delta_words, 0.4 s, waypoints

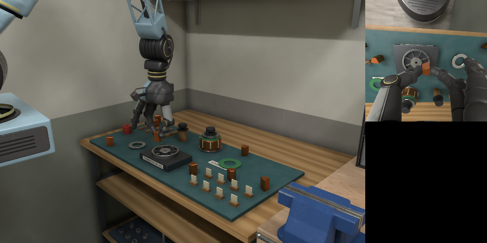R -93 381 1045, -4 100 4, -67 -5 74, 15, tips 0 -20 175, 30 98 175, 0 18 178, -30 98 175. Camera 497, -1 32 95, 100 3 0

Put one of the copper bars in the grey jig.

R right 2 down 20 away 1 tipaway 0 close 14t500509497i500500500m500486494r500500500
